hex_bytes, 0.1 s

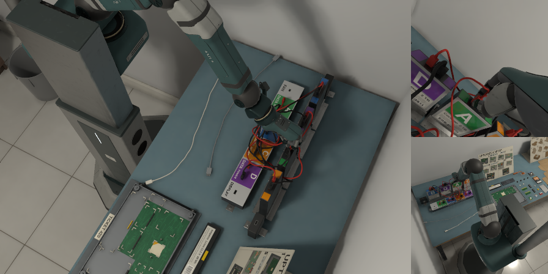R 154 1266 597, 9 99 -11, 86 -14 -49, 0, tips 15 46 121, 16 62 125, 7 45 63. Base. Camera 1431, -7 89 45, 100 7 0

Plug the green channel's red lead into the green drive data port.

8027FB801800800800FFF800800800800800800800800800800800800
